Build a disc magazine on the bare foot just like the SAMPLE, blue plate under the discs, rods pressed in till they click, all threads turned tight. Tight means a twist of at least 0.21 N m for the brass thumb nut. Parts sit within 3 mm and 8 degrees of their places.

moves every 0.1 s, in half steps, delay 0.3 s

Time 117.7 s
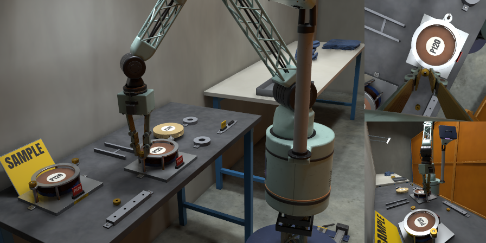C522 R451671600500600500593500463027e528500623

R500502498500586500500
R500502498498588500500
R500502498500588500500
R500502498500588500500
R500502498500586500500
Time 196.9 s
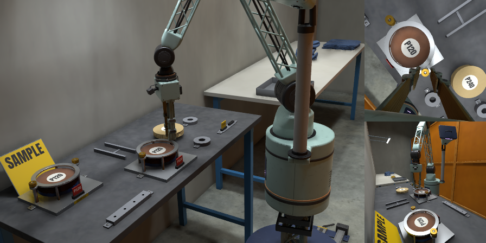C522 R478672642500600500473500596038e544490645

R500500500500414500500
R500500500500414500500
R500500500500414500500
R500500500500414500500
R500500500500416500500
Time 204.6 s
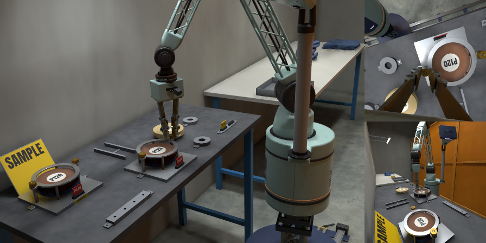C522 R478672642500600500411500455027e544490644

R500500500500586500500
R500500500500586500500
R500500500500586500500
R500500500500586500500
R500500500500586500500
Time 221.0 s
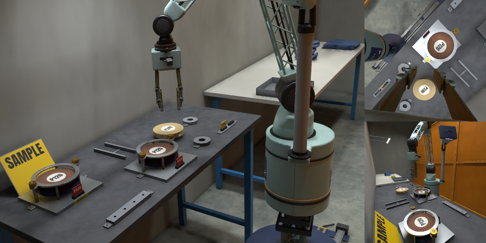C522 R480643650500600500400500494060e569481648

hold
hold
hold
hold
hold
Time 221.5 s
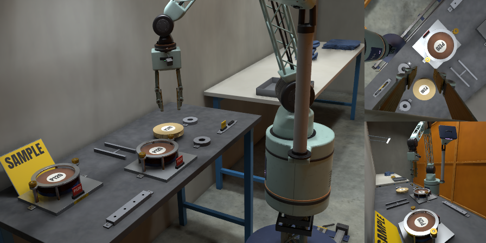C522 R480643650500600500400500494060e569481648

done
